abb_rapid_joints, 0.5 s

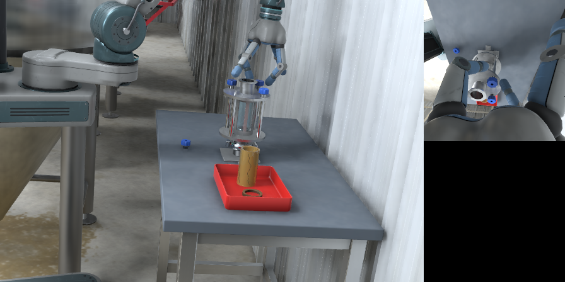R joints 27 -32 27 87 7 70 56, 612 -60 211, -8 -5 -100, 54 -84 0, 40, tips 0 -29 157, 124 0 138, 0 29 157, -124 0 138. Torso joints 585. Camera -151 -1603 577, 36 88 -31, 93 -35 10
MoveAbsJ [27.2,-32.3,26.6,87.5,7.0,70.5,55.9], vmax, fine, tool0;
g_MoveTo 39.9;
Set_thumb [0.0,-29.4,157.2];
Set_index [123.6,0.0,138.4];
Set_middle [0.0,29.5,157.2];
Set_ring [-123.9,0.0,138.3];
Set_torso [585.3];

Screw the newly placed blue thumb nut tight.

MoveAbsJ [31.9,-36.0,22.5,93.9,7.8,69.2,56.9], vmax, fine, tool0;
g_MoveTo 39.6;
Set_thumb [0.0,-29.0,157.2];
Set_index [123.6,0.0,138.5];
Set_middle [0.0,28.9,157.3];
Set_ring [-123.6,0.0,138.1];
